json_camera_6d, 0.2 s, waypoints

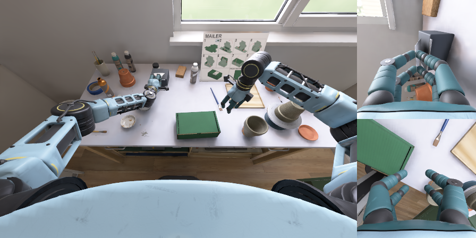R 250 -62 575, 0 50 87, 83 -49 28, 34, tips 19 -25 131, 19 25 131, -19 25 131, -19 -25 131. L -135 -259 757, 9 -71 69, -1 70 72, 0, tips 19 4 132, 19 -8 131, -19 -5 131, -19 7 131. Base. Head 1 60. Camera 1395, 0 -50 -86
{"right": {"position": [0.250, -0.062, 0.575], "rotation": [-0.560, -0.718, 0.415, 0.829, -0.486, 0.277], "gripper": 0.034, "thumb": [0.019, -0.025, 0.131], "index": [0.019, 0.025, 0.131], "middle": [-0.019, 0.025, 0.131], "ring": [-0.019, -0.025, 0.131]}, "left": {"position": [-0.135, -0.259, 0.757], "rotation": [0.996, 0.075, -0.054, -0.014, 0.696, 0.718], "gripper": 0.000, "thumb": [0.019, 0.004, 0.132], "index": [0.019, -0.008, 0.131], "middle": [-0.019, -0.005, 0.131], "ring": [-0.019, 0.007, 0.131]}, "base": [0.000, 0.000, 0.000], "head": [0.012, 1.040]}

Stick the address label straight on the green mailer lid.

{"right": {"position": [0.250, -0.062, 0.575], "rotation": [-0.560, -0.717, 0.416, 0.829, -0.487, 0.276], "gripper": 0.034, "thumb": [0.019, -0.025, 0.131], "index": [0.019, 0.025, 0.131], "middle": [-0.019, 0.025, 0.131], "ring": [-0.019, -0.025, 0.131]}, "left": {"position": [-0.127, -0.240, 0.710], "rotation": [0.996, 0.073, -0.052, -0.013, 0.696, 0.718], "gripper": 0.000, "thumb": [0.019, -0.002, 0.129], "index": [0.019, 0.001, 0.127], "middle": [-0.019, 0.004, 0.127], "ring": [-0.019, 0.001, 0.128]}, "base": [0.000, 0.000, 0.000], "head": [0.012, 1.040]}
